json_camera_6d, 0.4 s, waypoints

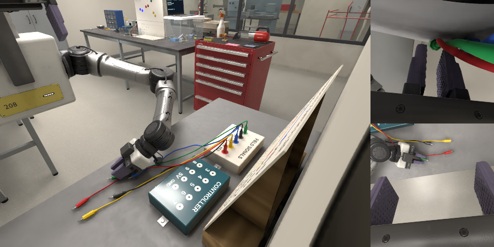R -272 -153 326, 32 91 26, -67 41 -62, 94. L -211 149 595, -76 65 7, 37 51 -77, 16. Camera 481, 0 -83 -55
{"right": {"position": [-0.272, -0.153, 0.326], "rotation": [0.674, -0.020, -0.738, -0.667, 0.413, -0.620], "gripper": 0.094}, "left": {"position": [-0.211, 0.149, 0.595], "rotation": [0.534, 0.562, 0.631, 0.371, 0.515, -0.773], "gripper": 0.016}}

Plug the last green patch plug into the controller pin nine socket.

{"right": {"position": [-0.271, -0.153, 0.326], "rotation": [0.674, -0.020, -0.739, -0.667, 0.413, -0.620], "gripper": 0.094}, "left": {"position": [-0.211, 0.151, 0.597], "rotation": [0.535, 0.561, 0.632, 0.373, 0.514, -0.772], "gripper": 0.000}}
